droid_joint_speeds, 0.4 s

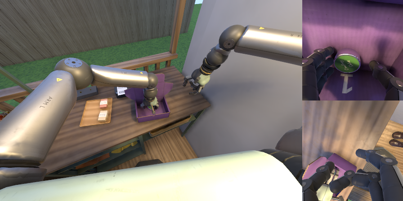R joints 117 59 -115 111 -73 10 -79, 524 -307 203, 14 11 -98, -75 -63 -18, 6, tips 0 -45 145, 23 15 147, 0 -21 98, -23 14 147. L joints 91 -1 -114 83 -65 -9 89, 542 -51 29, 23 0 -97, -8 100 -2, 70, tips 0 42 147, 23 -45 150, 0 -46 149, -23 -46 150. Torso joints 761. Base. Head -7 53. Camera 128 -11 657, 59 -7 -80, -12 -99 0

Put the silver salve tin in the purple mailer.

[0.00, 0.00, 0.00, 0.01, 0.00, 0.00, 0.01, 0.95, 0.000, 0.000, 0.000, 0.000, 0.000, 0.000, 0.000, 0.000, 0.000, 0.000, 0.000, 0.000, 0.05, 0.02, 0.05, 0.06, -0.05, 0.02, 0.03, 0.44, 0.000, 0.000, 0.000, 0.000, 0.028, 0.005, 0.000, 0.000, 0.000, 0.000, 0.000, 0.000, 0.000, 0.000, 0.000, 0.000, 0.00, 0.00]
